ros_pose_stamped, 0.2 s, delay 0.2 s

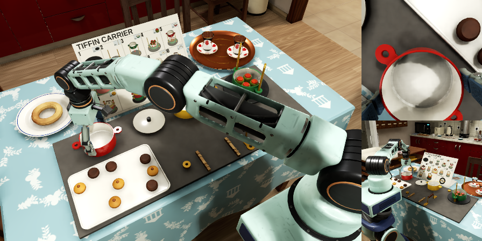R 620 362 54, 0 0 -100, -85 53 0, 119. Base. Camera -45 368 829, 58 -29 -76, -47 -88 -2
pose: {position: {x: 0.6196, y: 0.3624, z: 0.0535}, orientation: {x: -0.485, y: 0.875, z: -0.001, w: 0.001}}
gripper: {position: 0.1192}
base: {forward: 0.0000, left: 0.0000, turn_left: 0.000}

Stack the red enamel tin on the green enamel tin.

pose: {position: {x: 0.6188, y: 0.3366, z: 0.1296}, orientation: {x: -0.453, y: 0.892, z: -0.002, w: 0.002}}
gripper: {position: 0.1069}
base: {forward: 0.0000, left: -0.0001, turn_left: 0.000}
